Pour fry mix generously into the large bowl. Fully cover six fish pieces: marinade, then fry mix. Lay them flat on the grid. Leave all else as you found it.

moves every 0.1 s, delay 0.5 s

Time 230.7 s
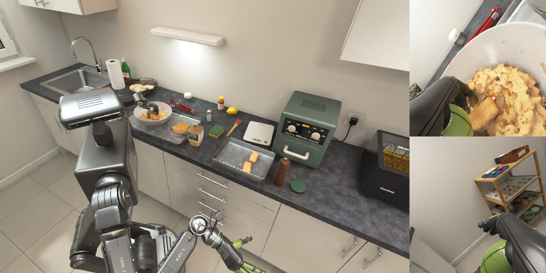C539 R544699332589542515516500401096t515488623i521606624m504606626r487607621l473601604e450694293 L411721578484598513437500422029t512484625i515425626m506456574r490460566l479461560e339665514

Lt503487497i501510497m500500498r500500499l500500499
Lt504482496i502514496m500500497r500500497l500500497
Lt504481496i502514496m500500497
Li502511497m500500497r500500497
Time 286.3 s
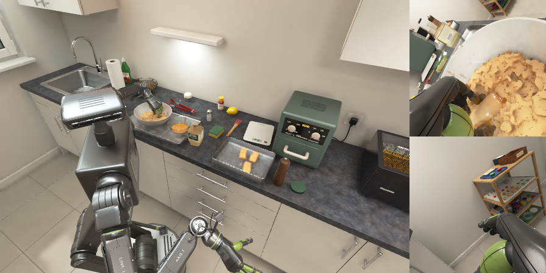C539 R544699330590542513515500401096t515488623i521606624m504606626r487607621l473601604e449695292 L419721581515598514431500572028t515483625i515424626m506456575r490459566l478461560e360665531

L500504501t501499500
Li500500499
Lt501496500i500505499
Lt501491500i500510500
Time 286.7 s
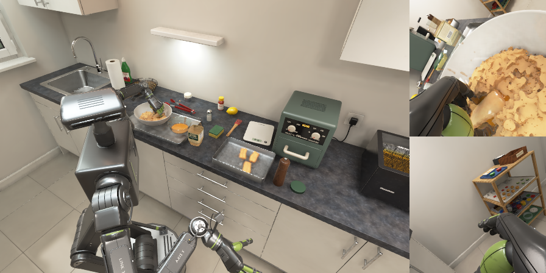C539 R544699329590542513515500401096t515488623i521606624m504606626r487607621l473601604e449694292 L420721581515598515431500572028t515483624i515424626m506456575r490459566l478461560e362665532

Lt500496500i500504500m500500499l500500499
Lt501490499i501508499m500500497r500500497l501500498
Lt502485497i502511497l501500497
L501503499m500500497r500500497
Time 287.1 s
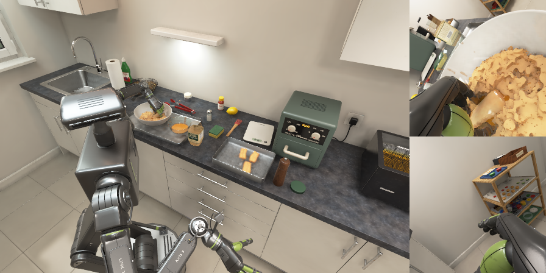C539 R543699329590542513515500401096t515488623i521606624m504606626r487607621l473601604e449695292 L420722581515598515431500572027t515482624i515424625m506456575r490459566l478461560e362665532

Lm500500497r500500497l501499497
Li500507499m500500497
Lm500500497r500500497l501499498
Lt502491499m500500497r500500497l500500498
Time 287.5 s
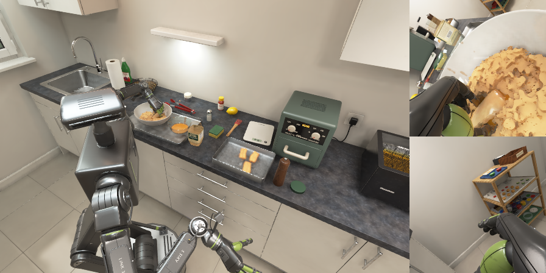C539 R543699329590542513515500401096t515488623i521606624m504606626r487607621l473601604e449695292 L420722582515598515431499572020t514479624i516432625m507456573r490459564l479461558e362665532

Li501507498m500500497l500500498
Lt502490498i501508498m500500497r500499497l500500498
Lm500500497l500499498
Lm500500497
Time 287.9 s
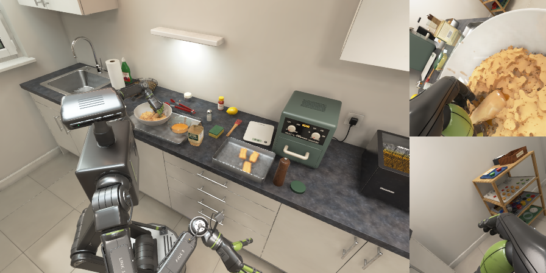C539 R544699330590542513515500401096t515488623i521606624m504606626r487607621l473601604e449695292 L420722582515598515431500572012t514473623i516436624m507456570r490459561l479460555e362665532

Li501508498m500499498r500499499
Ll500499499
L501494500499500501500t502493499i501506499r499499499
L501480501497500503500t501495499i500504499r499499499
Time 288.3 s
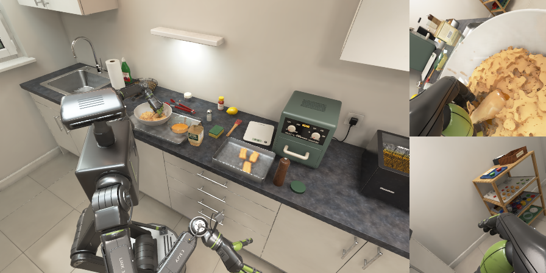C539 R543699330590542513515500401096t515488623i521606624m504606626r487607621l473601604e449695292 L420722581515598515431500572010t514471623i516437624m507456565r490459558l479460553e362665532

L502468501496500504500t501500501i499500500r500499500
L503463501496500505500i500501500m500501503r500500502l501501502
L503462501496500504500m500501504r500501504l501501503
L502463500t500496499m500501505l501501504
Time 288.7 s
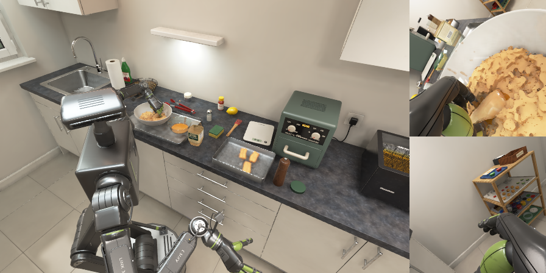C539 R544699330590542513515500401096t515488623i521606624m504606626r487607621l473601604e449695292 L420722581515598514431500572009t514470623i516437624m507455563r490458557l478459551e362665532

L501472500501500499500i500503499r500501503
L501484500505500495500i500502500
L499495499508500492500t500498501i500502501m499500507r500501506l500501505
L497503497509500491500
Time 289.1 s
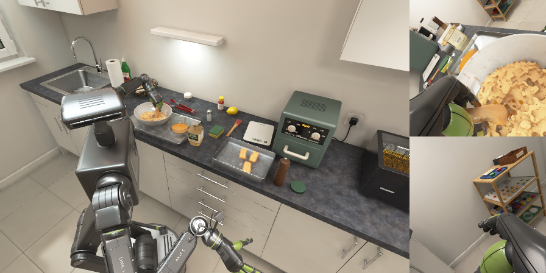C539 R544699330590542513515500401096t515488623i521606624m504606626r487607621l473601604e449695292 L421708582509599509431500572013t515473624i515435625m507456564r490458557l479459552e365662534

L495509494508500492500t500500501i499500500e478515484
L492514491507500492500t500497499i500505499m500499500r500501500l501500500
L489516488505500494500t500499500i500501500m500499500r500500501l501500500
L492509491
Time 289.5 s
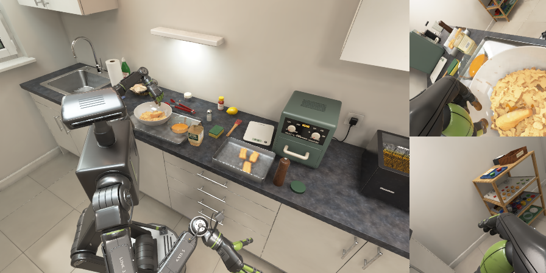C539 R544699330590542513515500401096t515488623i521606624m504606626r487607621l473601604e449695292 L422698583514598512431500572007t515469623i516437625m507457568r490459561l479460555e366660535

L498502496501500500500m500500501r500500501l500500501
hold
hold
hold
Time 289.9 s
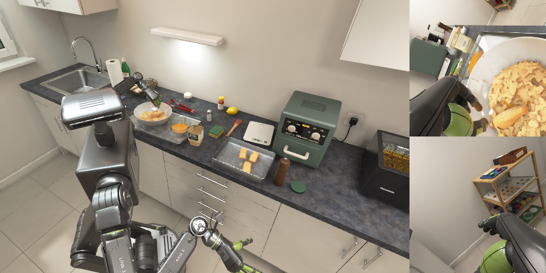C539 R544699330590542513515500401096t515488623i521606624m504606626r487607621l473601604e449695292 L419703581525594524431501572004t515467624i516440625m506456574r490460566l479461559e356666528

hold
hold
hold
hold
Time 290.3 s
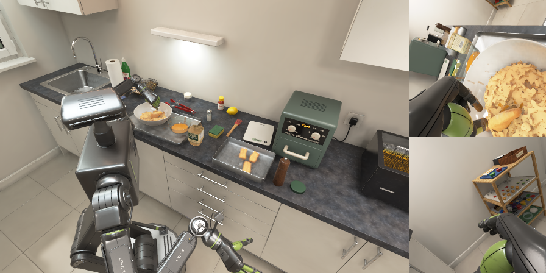C539 R544699330590542513515500401096t515488623i521606624m504606626r487607621l473601604e449695292 L417705579526593525431500572004t515467625i516440626m506456574r490460567l479461560e353668525

hold
hold
hold
hold
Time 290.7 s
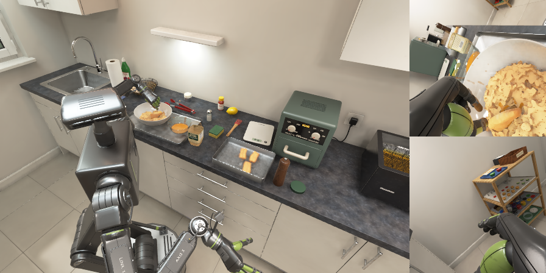C539 R544699330590542513515500401096t515488623i521606624m504606626r487607621l473601604e449695292 L417705579526593525431500572005t515467625i516440626m506456575r490460567l479461560e353668525

hold
hold
hold
hold
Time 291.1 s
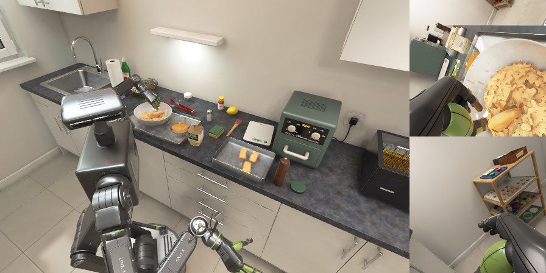C539 R544699330590542513515500401096t515488623i521606624m504606626r487607621l473601604e449695292 L417705579526593525431500572005t515467625i516440626m506456575r490460567l479461560e353668525

hold
hold
hold
hold
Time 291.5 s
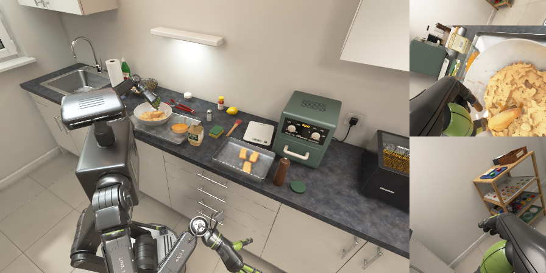C539 R544699330590542513515500401096t515488623i521606624m504606626r487607621l473601604e449695292 L417705579526593525431500572005t515467625i516440626m506456575r490460567l479461560e353668525

hold
hold
hold
hold
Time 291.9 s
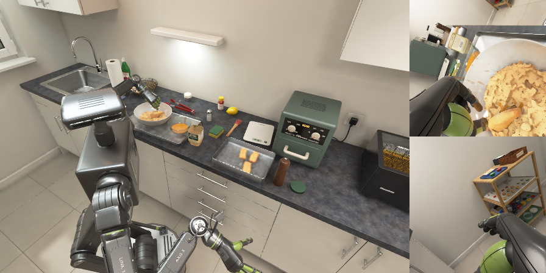C539 R544699330590542513515500401096t515488623i521606624m504606626r487607621l473601604e449695292 L417705579526593525431500572005t515467625i516440626m506456575r490460567l479461560e353668525

hold
hold
hold
hold
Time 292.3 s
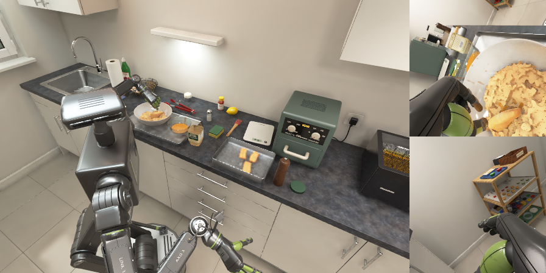C539 R544699330590542513515500401096t515488623i521606624m504606626r487607621l473601604e449695292 L417705579526593525431500572005t515467625i516440626m506456575r490460567l479461560e353668525

hold
hold
hold
hold
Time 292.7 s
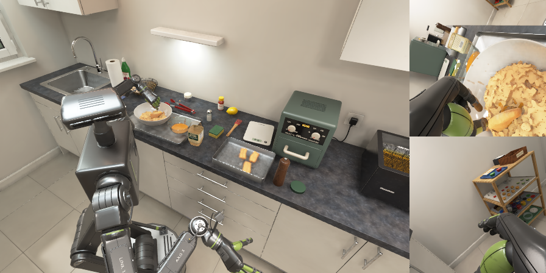C539 R544699330590542513515500401096t515488623i521606624m504606626r487607621l473601604e449695292 L417705579526593525431500572005t515467625i516440626m506456575r490460567l479461560e353668525

hold
hold
hold
hold
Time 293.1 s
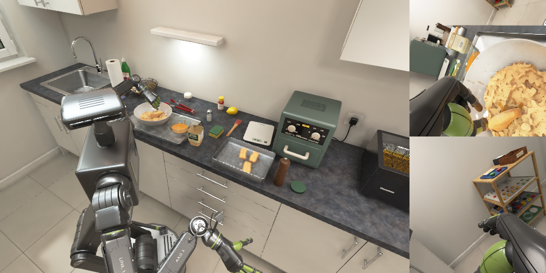C539 R544699330590542513515500401096t515488623i521606624m504606626r487607621l473601604e449695292 L417705579526593525431500572005t515467625i516440626m506456575r490460567l479461560e353668525

hold
hold
hold
hold
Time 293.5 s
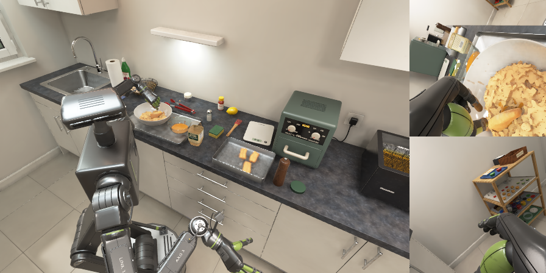C539 R544699330590542513515500401096t515488623i521606624m504606626r487607621l473601604e449695292 L417705579526593525431500572005t515467625i516440626m506456575r490460567l479461560e353668525

hold
hold
L498502501497503503500t500510500i499490500
L496505504495507507500t500520500i499479500
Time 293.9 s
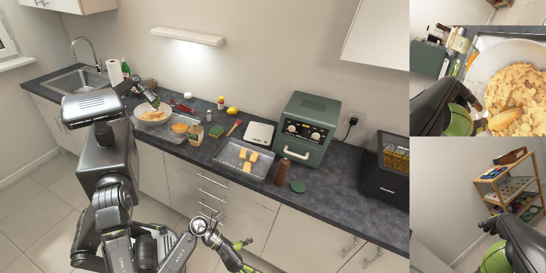C539 R544699330590542513515500401096t515488623i521606624m504606626r487607621l473601604e449695292 L417705579526593525431500572005t515467625i516440626m506456575r490460567l479461560e353668525

L496507505494508508500t500519500
L497507504494507508500
L498503502496505505500
hold
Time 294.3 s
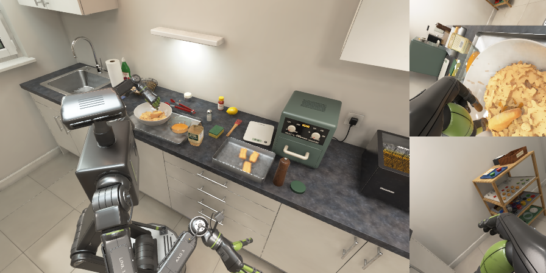C539 R544699330590542513515500401096t515488623i521606624m504606626r487607621l473601604e449695292 L417705579526594524431500573005t515467625i516439626m506456575r490460567l479461560e353668525

L500499499
hold
hold
hold
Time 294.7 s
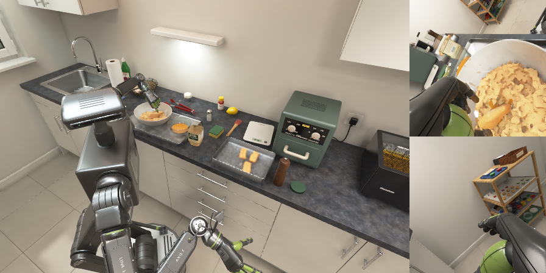C539 R544699330590542513515500401096t515488623i521606624m504606626r487607621l473601604e449695292 L415708581518597514439500579033t515486625i515419626m506456575r490460567l479461560e360664531

hold
L505505496500502500500
L508512493500503500500
L506516495
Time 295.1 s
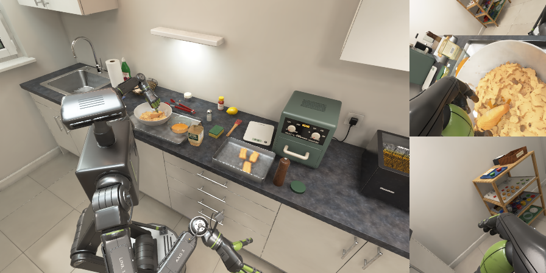C539 R544699330590542513515500401096t515488623i521606624m504606626r487607621l473601604e449695292 L415708581517598512441500580036t515488625i515419626m506456575r490460567l479461560e362663532

L502517498
L501514498
L502510497
L504504495
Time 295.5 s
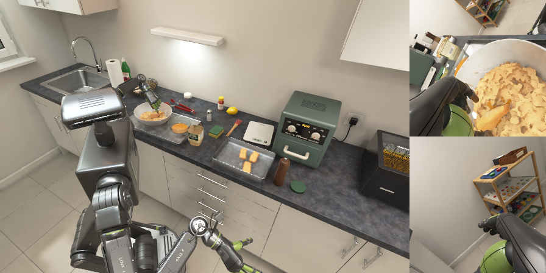C539 R544699330590542513515500401096t515488623i521606624m504606626r487607621l473601604e449695292 L416710580517598512442500581036t515488625i515419626m506456575r490460567l479461560e362664532

L505499492
L506497490
L507496489
L508495488
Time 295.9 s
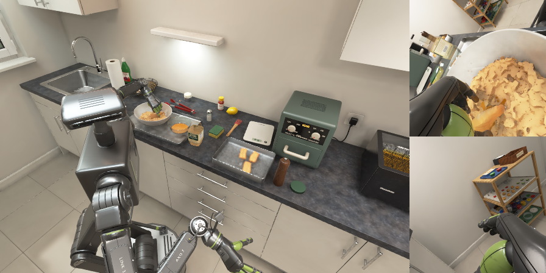C539 R544699330590542513515500401096t515488623i521606624m504606626r487607621l473601604e449695292 L417718579517598512443500582036t515488625i515419626m506456575r490460567l479461560e362665532

L508496488
L508497488
L508497489
L507498489
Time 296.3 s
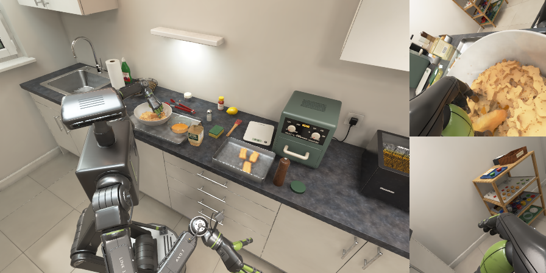C539 R544699330590542513515500401096t515488623i521606624m504606626r487607621l473601604e449695292 L419718576517598512443500582036t515488625i515419626m506456575r490460567l479461560e361665531

L506498490500501500500
L503492495
L500485501
L498481507
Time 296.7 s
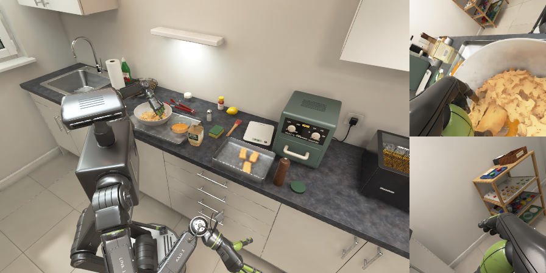C539 R544699330590542513515500401096t515488623i521606624m504606626r487607621l473601604e449695292 L423717571517598512443500582036t515488625i515419626m506456575r490460567l479461560e359665530

L497482511
L496488515
L495493516
L497496510
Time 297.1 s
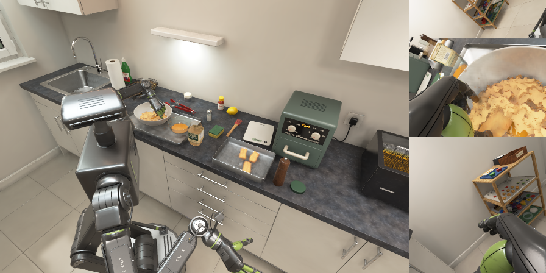C539 R544699330590542513515500401096t515488623i521606624m504606626r487607621l473601604e449695292 L425714568517598512443500582036t515488625i515419626m506456575r490460567l479461560e358665529

L500499503
hold
L500499499
hold
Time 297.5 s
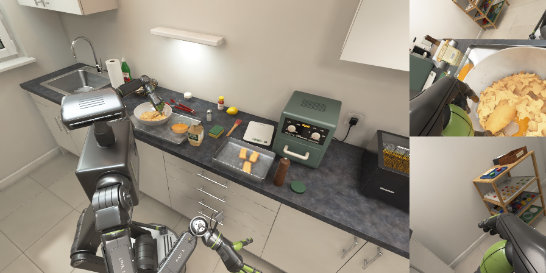C539 R544699330590542513515500401096t515488623i521606624m504606626r487607621l473601604e449695292 L423708574517598512443500582036t515488625i515419626m506456575r490460567l479461560e360663531

hold
L498504494500491500500t500498500i500502500
L495509490500484500500e478511484
L495514492500487500500
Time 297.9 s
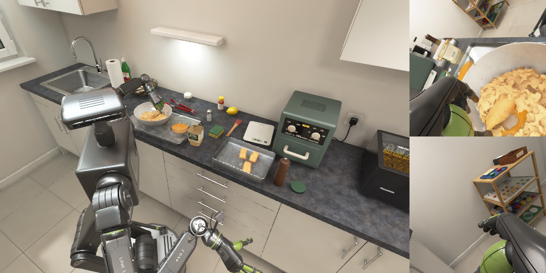C539 R544699330590542513515500401096t515488623i521606624m504606626r487607621l473601604e449695292 L423708576517598512443500582036t515488625i515419626m506456575r490460567l479461560e362663532

L498516496500494500500
L500518499
L501518500
L501517500
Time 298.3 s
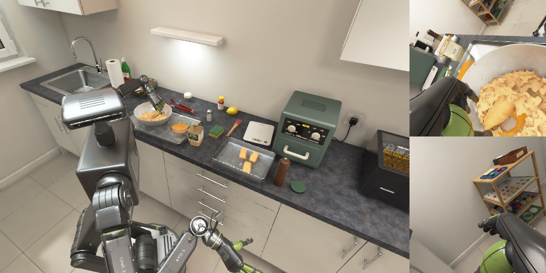C539 R544699330590543513515500401096t515488623i521606624m504606626r487607621l473601604e449695292 L422710574516598513436500577034t515487625i515419626m506456575r490460567l479461560e360663531

L501514499
L500508499
hold
hold
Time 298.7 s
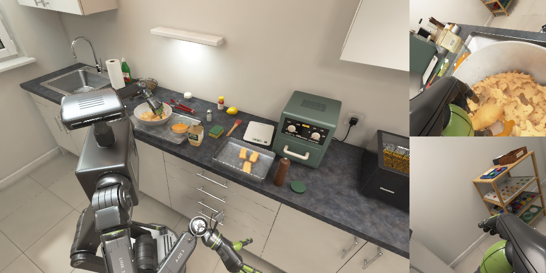C539 R544699330590542513515500401096t515488623i521606624m504606626r487607621l473601604e449695292 L421717573514598515430500571033t515486625i515420626m506456575r490460567l479461560e355667527

Li501500500
hold
Lt502499500
L500503500
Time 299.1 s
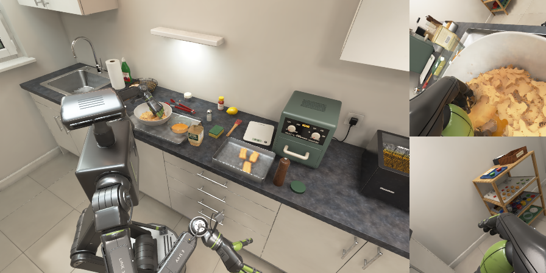C539 R543699329590542513515500401096t515488623i521606624m504606626r487607621l473601604e449695292 L421722573515598515430499571033t514487624i515420626m506456575r490460567l479461560e356668527

Lt501488500i500512500
L500503500499500500500
Li500513500
Lt501488500
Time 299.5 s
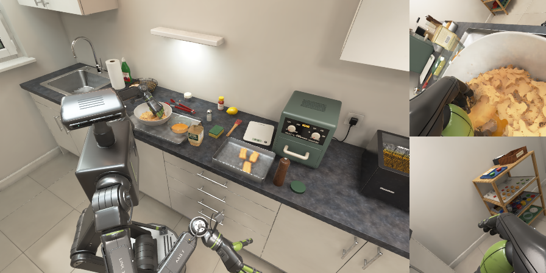C539 R544699329590542513515500401096t515488623i521606624m504606626r487607621l473601604e449695292 L421722573515598515430499571033t514487624i515420626m506456575r490460567l479461560e356668527

Lt502490500i501508500
Lt502498500i501507499r500500499
Lt503492498i502514497m500500498r500500498l500500498
Lt503487496i503519495m500500497r500500497
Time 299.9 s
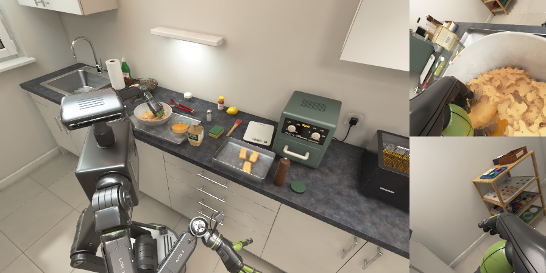C539 R543699329590542513515500401096t515488623i521606624m504606626r487607621l473601604e449695292 L421721573515598515430500571026t514482625i515426626m506456574r490460567l479461560e356668527

L499503501t503485496i503519495m500500497r500500497l501500497
Lm500500497r500500497
Lm500500497r500500497l501499497
Li502514496m500500497r500500497
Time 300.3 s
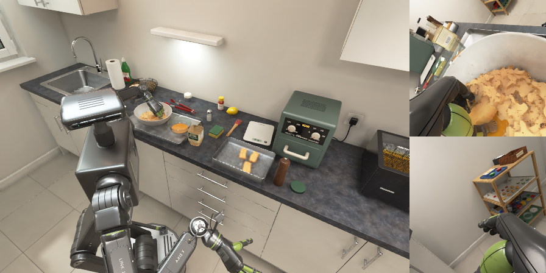C539 R544699329590542513515500401096t515488623i521606624m504606626r487607621l473601604e449695292 L421721573515598515430500571018t513476625i514430627m506456574r490460567l479461560e356668527

Lt501491498m500500497r500500497l500500498
Lm500500497r500500497l500500498
Lm500500497l500500498
Lm500500497r500499497l500499498
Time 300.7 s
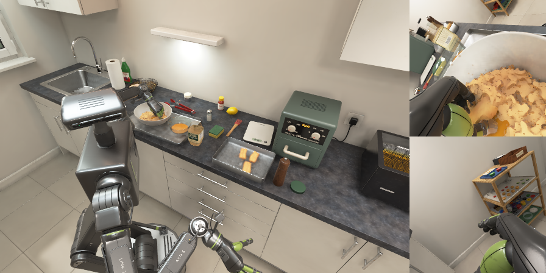C539 R544699329590542513515500401096t515488623i521606624m504606626r487607621l473601604e449695292 L421722573515598514430500571010t515471623i516436625m506456570r490460563l479461557e356668528

Lm500500497l500499498
Lm500499498
L498497501m500499498r500499499l500499499
L498488501l500499499
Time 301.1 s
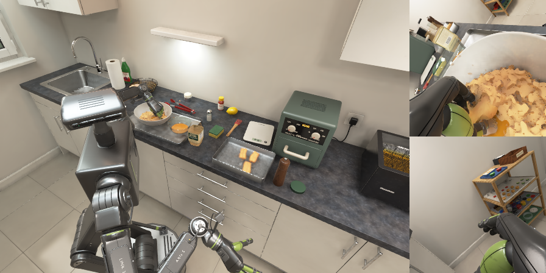C539 R544699329590542513515500401096t515488623i521606624m504606626r487607621l473601604e449695292 L421722573516598514430501571009t515470623i515436625m506456567r490460560l479460554e356668528

L495479499498500503500t501493498i501511497r499498499
L488475494493500507500t500497500i500507499
L478476488488500512500t500498500i500506499m500500502r499499501l500501501
L468481484482500518500r500500502l501501502
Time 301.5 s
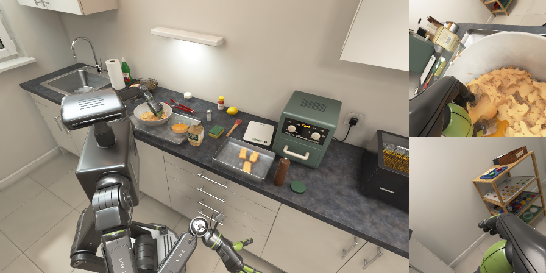C539 R544699329590542513515500401096t515488623i521606624m504606626r487607621l473601604e449695292 L421722573515598514430500571009t515470623i516437625m506456563r490459557l478459552e356668528

L467494484482500518500t500494499i501509498m500501503
L475512486488500512500t501492498i502510497
L489520493496501504500t501491498i502511497m500500501
L503518505503500497500t501493499i502509498
